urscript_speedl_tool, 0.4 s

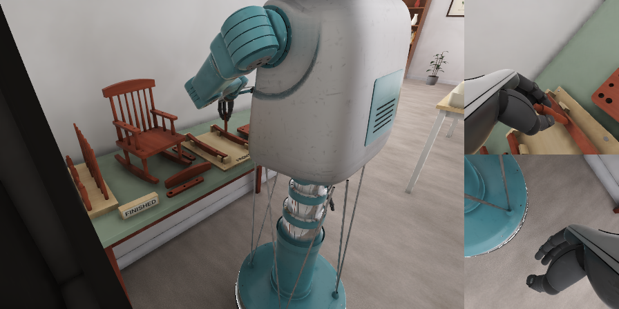R 452 794 892, 50 74 -45, -56 67 49, 30, tips 15 24 124, 21 69 125, 4 69 125. L -30 422 1116, -2 100 -1, 59 1 -81, 10, tips 15 -34 124, 24 -59 125, 7 -58 125. Base. Camera 1260, 0 49 87, 100 0 0

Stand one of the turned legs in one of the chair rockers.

speedl(in_tool([0.000, 0.000, 0.000, 0.00, 0.00, 0.00]), a=5) # right
rq_move(176) # right
set_thumb([0.000, 0.000, 0.000]) # right
set_index([0.000, 0.000, 0.000]) # right
set_middle([0.000, 0.000, 0.000]) # right
speedl(in_tool([0.000, 0.000, 0.000, 0.00, 0.00, 0.00]), a=5) # left
rq_move(210) # left
set_thumb([-0.001, 0.008, 0.001]) # left
set_index([0.001, -0.012, 0.001]) # left
set_middle([0.000, -0.013, -0.003]) # left
set_base([0.000, 0.000, 0.000])
